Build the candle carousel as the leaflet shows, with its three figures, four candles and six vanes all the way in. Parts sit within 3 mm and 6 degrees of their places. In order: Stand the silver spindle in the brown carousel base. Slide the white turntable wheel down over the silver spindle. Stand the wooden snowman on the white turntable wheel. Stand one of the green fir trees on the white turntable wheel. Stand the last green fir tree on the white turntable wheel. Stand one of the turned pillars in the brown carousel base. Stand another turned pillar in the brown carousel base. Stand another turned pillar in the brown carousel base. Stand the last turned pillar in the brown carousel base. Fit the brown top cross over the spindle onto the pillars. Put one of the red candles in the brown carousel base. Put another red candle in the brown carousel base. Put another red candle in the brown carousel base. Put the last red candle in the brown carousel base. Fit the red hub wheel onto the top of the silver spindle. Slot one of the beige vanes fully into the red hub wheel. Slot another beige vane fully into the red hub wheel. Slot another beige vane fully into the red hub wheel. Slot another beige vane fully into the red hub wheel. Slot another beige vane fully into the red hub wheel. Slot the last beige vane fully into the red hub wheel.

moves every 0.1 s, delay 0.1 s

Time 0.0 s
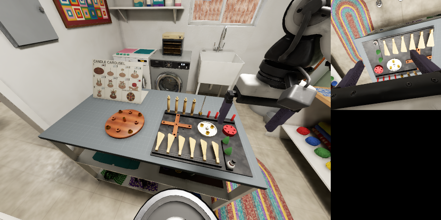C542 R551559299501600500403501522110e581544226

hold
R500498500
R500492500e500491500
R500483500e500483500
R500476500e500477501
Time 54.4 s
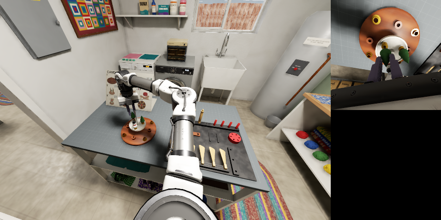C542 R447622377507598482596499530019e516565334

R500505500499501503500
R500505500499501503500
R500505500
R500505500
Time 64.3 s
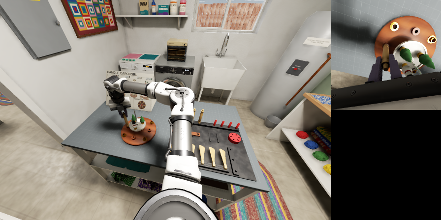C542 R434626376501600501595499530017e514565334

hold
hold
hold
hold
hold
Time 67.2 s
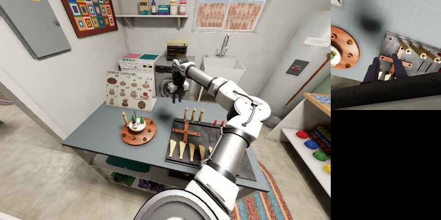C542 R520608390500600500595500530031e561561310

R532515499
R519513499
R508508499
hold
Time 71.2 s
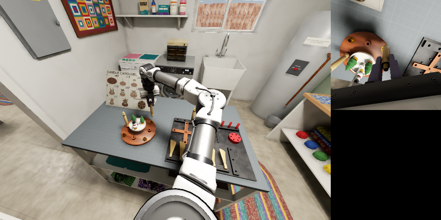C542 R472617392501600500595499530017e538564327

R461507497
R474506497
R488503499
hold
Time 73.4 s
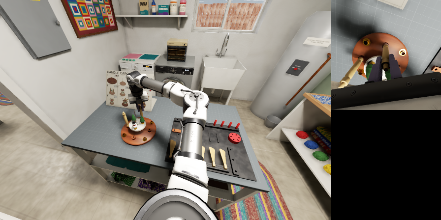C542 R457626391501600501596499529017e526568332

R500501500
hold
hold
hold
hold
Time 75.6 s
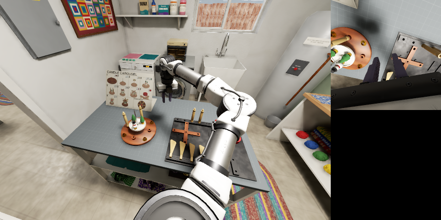C542 R504606390500600500596500529031e553560317

R561503499
R561504499500500500500
R559506499
R553510498
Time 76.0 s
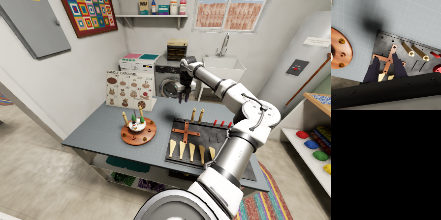C542 R530607389500600500596500529031e564561308

R545514498
R532515497
R519514497
R508509498
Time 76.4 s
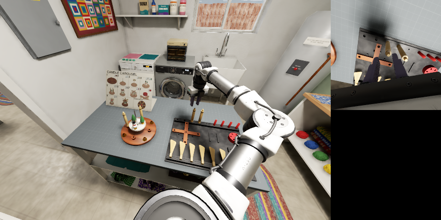C542 R546612387500600500596500529031e570564301

hold
hold
hold
R499509500
R499519500499500499500
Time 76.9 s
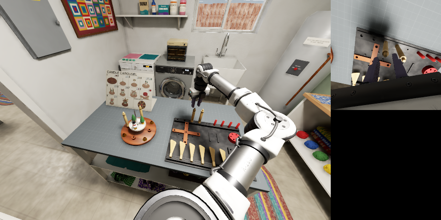C542 R548614387500600500596500529031e572565300

R500527500
R499527500
R500524499
R500517500
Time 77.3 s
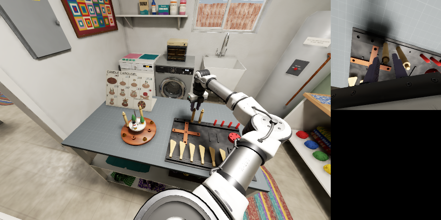C542 R548624387501600499596499529031e572570301

R500509500
hold
hold
R500500500500500500469
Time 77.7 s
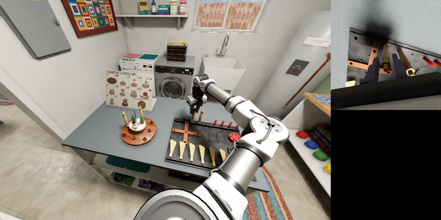C542 R547628387501600499596499529031e572572301

hold
R500500500
hold
hold
hold
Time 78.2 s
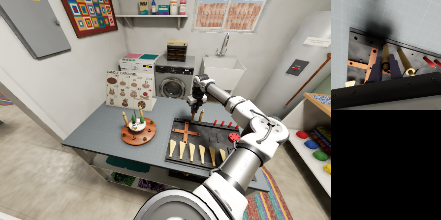C542 R547628387501600499596499529017e572572301

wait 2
R500492500
R500484500
R499478500
R495478498
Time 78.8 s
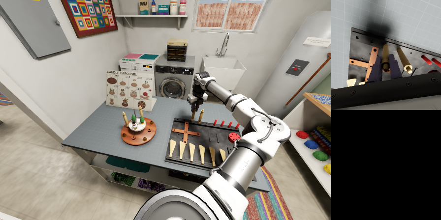C542 R547624387501600499596499529017e572570301

R484479494
R472482489
R459487482
R450491478e499497500
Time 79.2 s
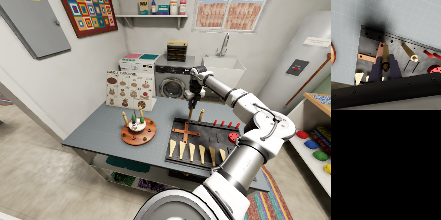C542 R539616384501600499596499529017e571566301

R446496475500500501500e499499501
R445498474
R445499474
R445499474
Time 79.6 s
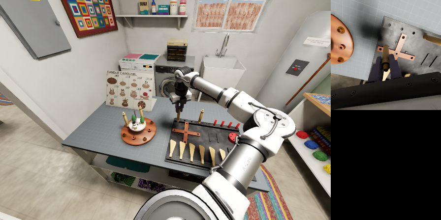C542 R517614374501600500596499529017e570564301

R446500474
R446500474
R446500475
R446500475
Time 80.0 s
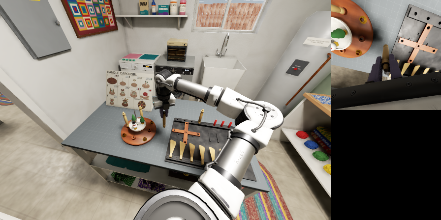C542 R494614364501600500596499529017e565561307

R446501475
R445502476
R445504478
R446506481
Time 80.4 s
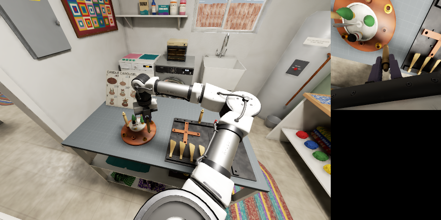C542 R471615354501600500596499529017e555559315

R451509489
R458511498e467507520
R470510505
R481507508
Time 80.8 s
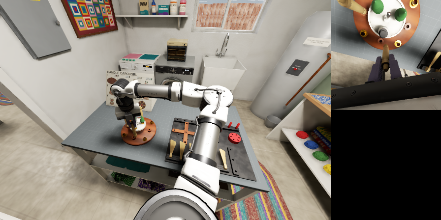C542 R452619351501600500596499529017e540559325

R491503506
hold
hold
hold
R500500500
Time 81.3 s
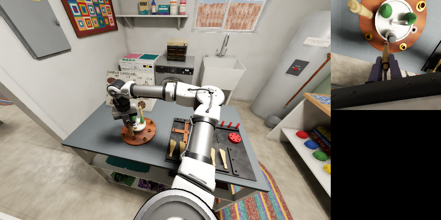C542 R449620353501600500596499529017e535560327

hold
R500502501500499500500
R500504501
R500505501
R500505501
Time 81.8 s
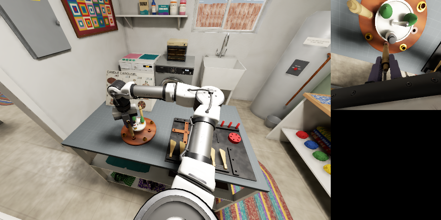C542 R449621353501600500595499530017e535561327

R500505500
R500505500
R500505500
R500505500
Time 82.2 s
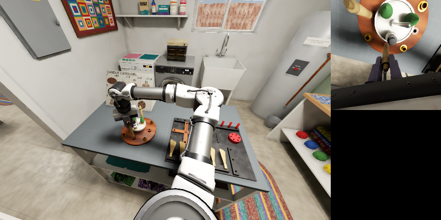C542 R449623353501600500595499530017e535562328

R500505500
R500505500
R500505500
R500505500
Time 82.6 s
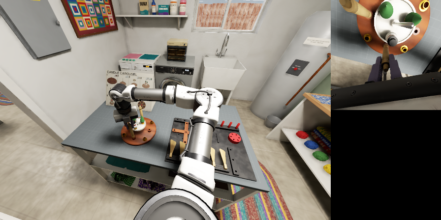C542 R449625353501600500595499530017e535563328

hold
R500501500500500500511
hold
hold
hold
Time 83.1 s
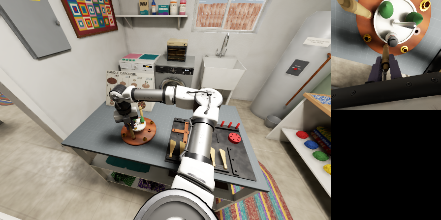C542 R449626353501600500595499530017e535563328

hold
hold
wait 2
R500489500
R500477500
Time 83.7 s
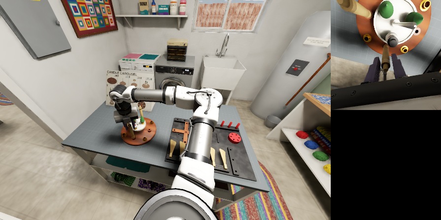C542 R449626353501600500595499530028e535563328

R501468500500499500500
R502467501500498500500
R509470503500497500500
R518476504500497500500
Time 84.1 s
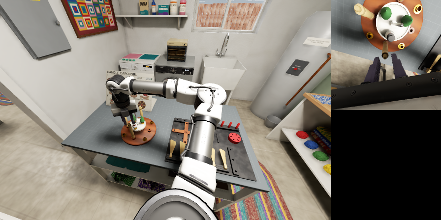C542 R449613353500600500595499532028e535558327

R532483508500495500500
R544488513500494500500
R553493517500493500500
R556496518500493500503
